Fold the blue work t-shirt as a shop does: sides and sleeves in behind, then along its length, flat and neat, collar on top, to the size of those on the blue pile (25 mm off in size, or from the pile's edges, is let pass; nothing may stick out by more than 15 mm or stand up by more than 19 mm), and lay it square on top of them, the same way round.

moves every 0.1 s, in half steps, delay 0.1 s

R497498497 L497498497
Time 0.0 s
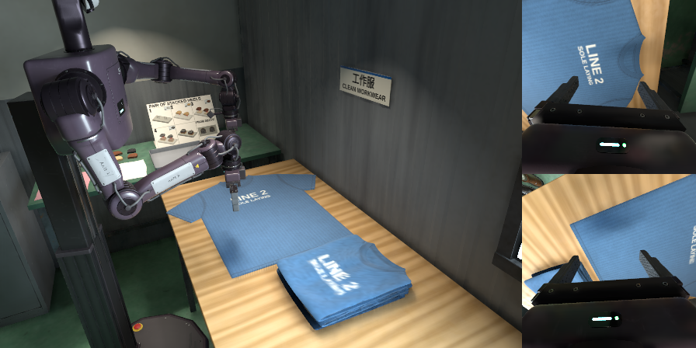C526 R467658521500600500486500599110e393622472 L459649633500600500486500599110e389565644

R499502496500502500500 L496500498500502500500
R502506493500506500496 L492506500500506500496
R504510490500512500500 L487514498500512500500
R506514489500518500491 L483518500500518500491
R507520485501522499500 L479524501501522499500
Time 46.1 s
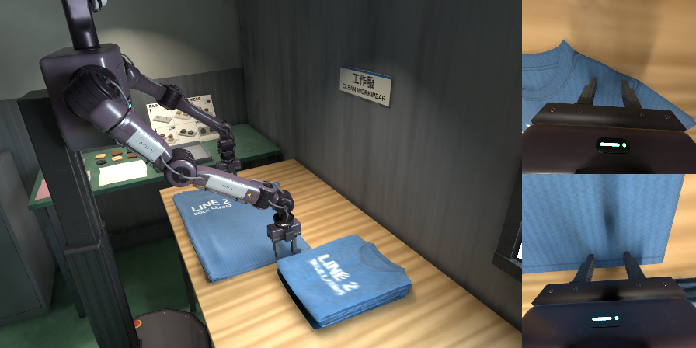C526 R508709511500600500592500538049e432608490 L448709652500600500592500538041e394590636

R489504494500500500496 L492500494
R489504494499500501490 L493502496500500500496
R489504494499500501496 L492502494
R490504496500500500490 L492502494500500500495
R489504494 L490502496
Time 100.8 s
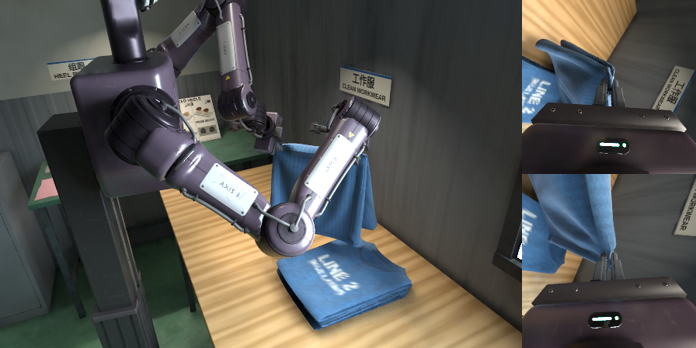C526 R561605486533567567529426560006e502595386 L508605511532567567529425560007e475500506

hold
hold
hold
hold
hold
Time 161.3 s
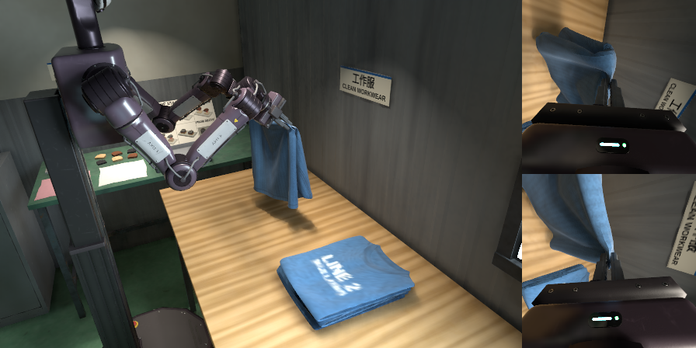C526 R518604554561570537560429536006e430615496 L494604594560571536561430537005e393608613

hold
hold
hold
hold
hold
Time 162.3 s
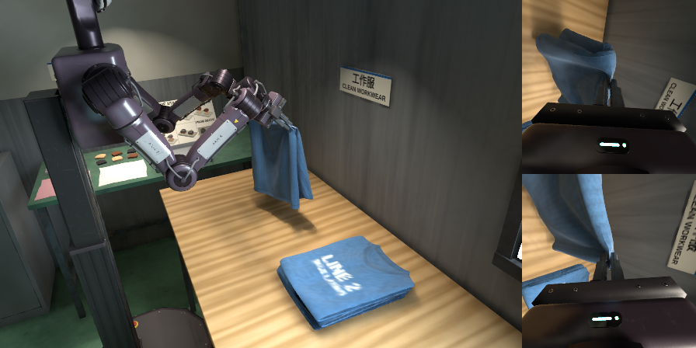C526 R518604554561570537560429536006e430615496 L494604594560571536561430537005e392608613

hold
hold
hold
hold
hold
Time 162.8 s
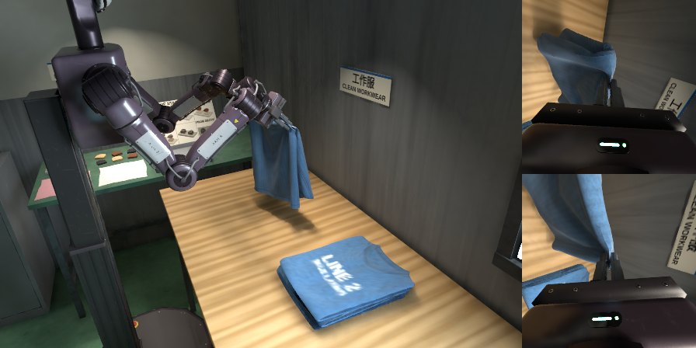C526 R518604554561570537560429536006e430615496 L494604594560571536561430537005e392608613

hold
hold
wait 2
R491498503 L493500504
R487500507 L489500508
R480502511 L481500512
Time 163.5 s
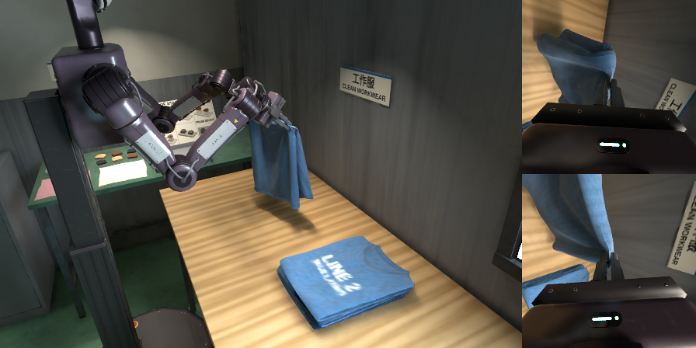C526 R517604555561570537560429536006e430615496 L493605595560571536561430537005e391609613

R477502514500502500500 L478502515501502499500
R473504518 L476504518
R470506518500502500500 L473506523500502500500
R466508522 L468508525500502500500
R463508525500502500500 L465508528500502500500
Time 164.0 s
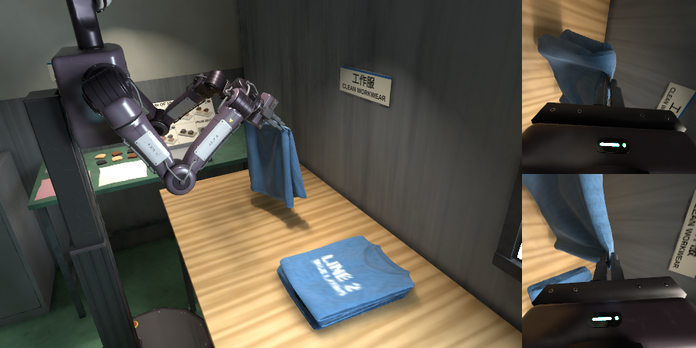C526 R510606560562570535561429535006e429616491 L486606601561571535561429535005e383612614

R458510526499504501500e501502475 L463510530500502500500
R454514527e502502470 L460514530501504499500
R453514529501502501500e512500466 L458516532
R456514526501504499500e518494469 L460516530500502500500
R456516526500504500500e523490475 L461516529500504500500
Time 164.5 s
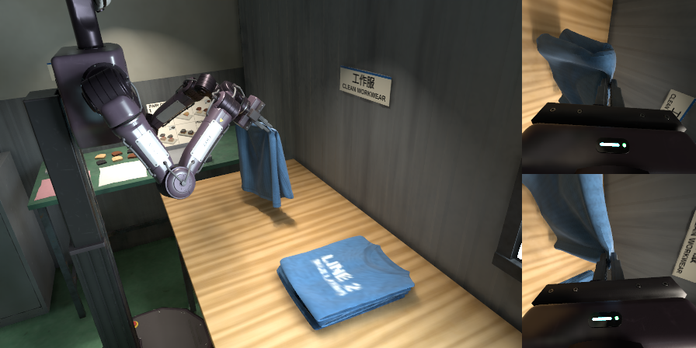C526 R498610568563570533562429533006e431616482 L476611610563571533562429533005e369617615

R457518527e523488481 L463516527
R456518529501504501500e526484484 L461516532501504501500
R454518530e531484489 L461518535500504500500
R451520530500504500500e537478498 L461520535500504500500
R451522530500506500500e537476506 L460522536501506499500
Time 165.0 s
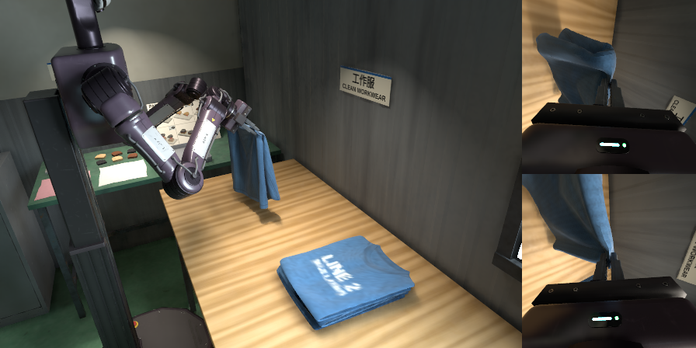C526 R486616577564571530564429531006e439611477 L466616619564571531564429531005e354620609

R454524527500506500500e534478512 L461524532501506499500
R456526523501504501500e527482513 L464524526500504500500
R462526512501504501500 L467526515500502500500
R466530499 L469528502500502500500
R468534492499500501500 L469534494
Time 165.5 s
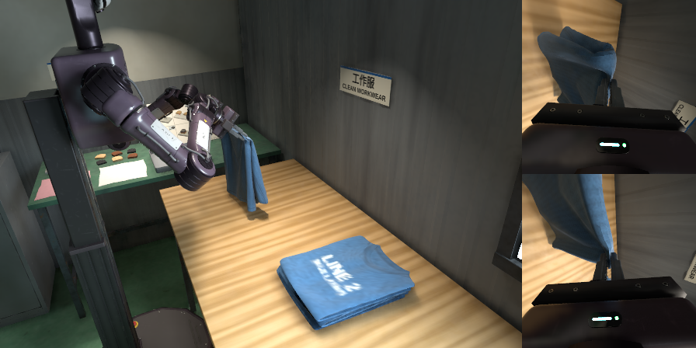C526 R475624582565571528565429528006e447606478 L456624625565571528565429528005e340620606

R468540489498500504500 L469540488500500503500
R468546487500500506500 L469546485498500504500
R466550485497500506500e504496490 L468550484498500504500
R468550484497500506500e506494497 L468550484498500504500e461464537
R469550482498500504500 L469548485498500504500e470470526
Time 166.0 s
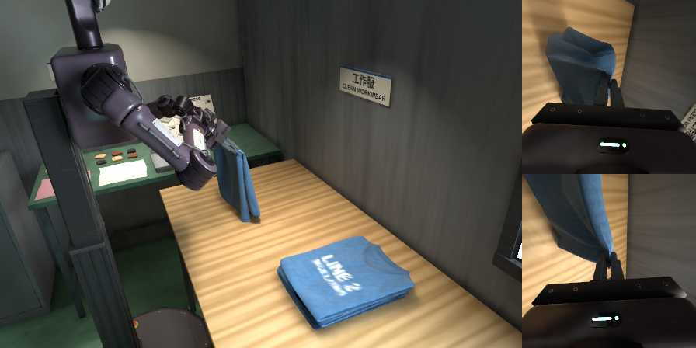C526 R466637579562574527568433529006e448604476 L448637622562573527568432529005e325609620

R469548482498500504500 L468548484498500504500e477468531
R468546484498500504500 L468548484498500504500e481466532
R466548485498502504500 L468548484498500504500e485472525
R469546485498500504500 L469544485498502504500e488478520
R469542485498500504500 L471542487
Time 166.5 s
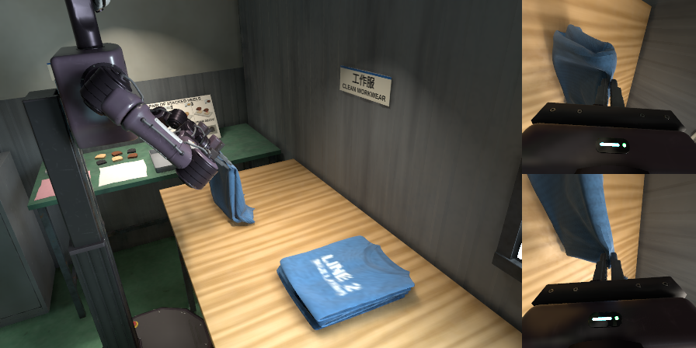C526 R458651575560576525570435530006e448604475 L439651619559577525571436530005e320600628

R471540487498500504500e489512505 L472540485500500503500
R475534488498500504500e486514505 L475536485498500504500
R476532487e487510504 L478530488
R482524490500500503500 L482524490
R483522491 L485520490
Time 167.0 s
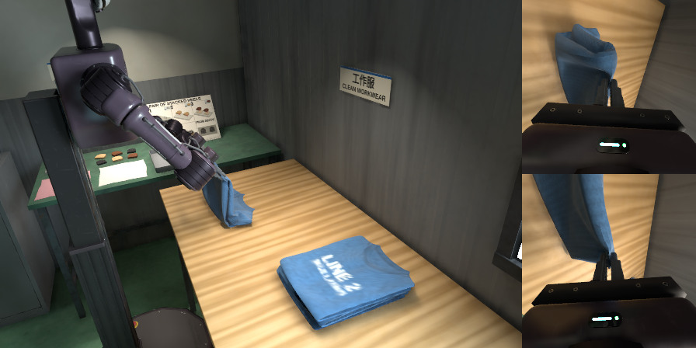C526 R452660573557578524572438531006e447605476 L433660616558578524572437530005e318598630

R487516493 L489516491500498503500
R492510494 L492512494
R496504496 L494506497
R496502496
hold
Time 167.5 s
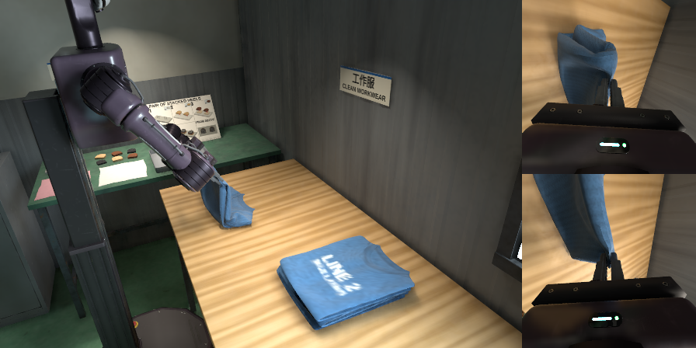C526 R450663572557579524572438531006e446606477 L431664615557579525572438531005e318597630

L499498496
hold
hold
L499498496
R499498496 L500498494
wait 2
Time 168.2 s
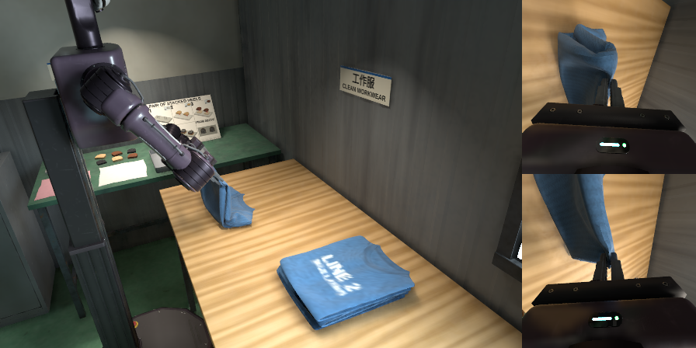C526 R450663571557579524572438531006e446606476 L431663615557579524572438531005e318598630

hold
hold
R496506496 L494504497
R490514493500500503500 L489514494500502500500
R483524491 L483522491499502501500
R478530488499500501500 L479528490
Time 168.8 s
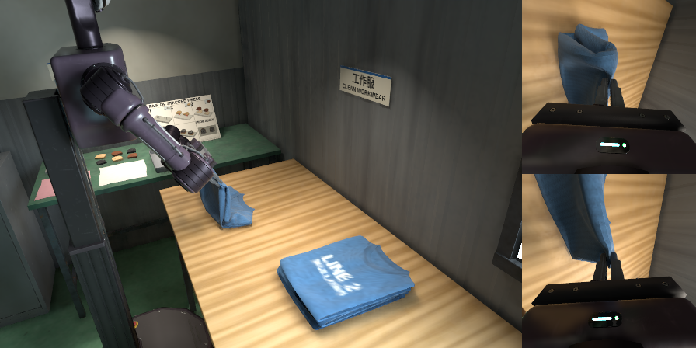C526 R448667570556579524573439531006e445607476 L429667614556579524573439531005e317597630

R472536488499500501500e480518508 L473538487499500501500
R471542487498500504500e473522504 L472542485
R468544484e477516500 L469542485500500503500
R469542485500500503500e476516501 L468542484498500504500
R466542485498500504500e469522499 L468542484498500504500
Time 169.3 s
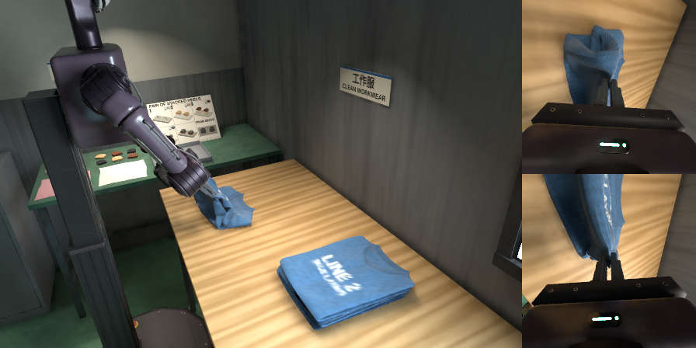C526 R440678567554581523574441531006e439611477 L422678611554581523574441532005e315598627

R466542485498500504500e469520496 L469540485
R468540484e473516498 L466542485500500503500
R466540482500500503500e473514498 L465542484498500504500
R465540484498500504500e468516495 L466540482498500504500
R465540484498500504500e461520493 L466538482498500504500
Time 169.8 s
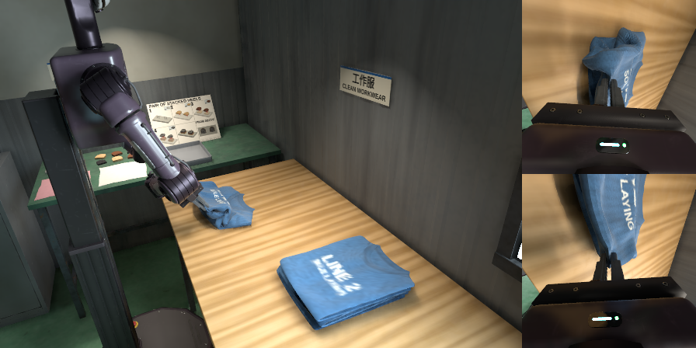C526 R431690564552583522576444532006e431616477 L413690607552583522576444532005e313599624

R465538484498500504500 L465538484
R465536484498500504500 L465538484500500503500
R466534485498500504500 L466534485498500504500
R471528487 L471528487
R478522488500500503500 L478522488500500503500
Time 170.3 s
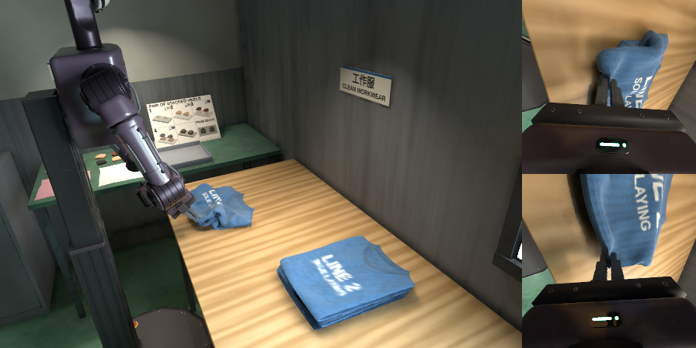C526 R422700560550584521578446533006e423619476 L404700604550584521578446533005e312600621

R485514490500500503520 L486514491500500503521
R492506494 L492506494
hold
hold
hold
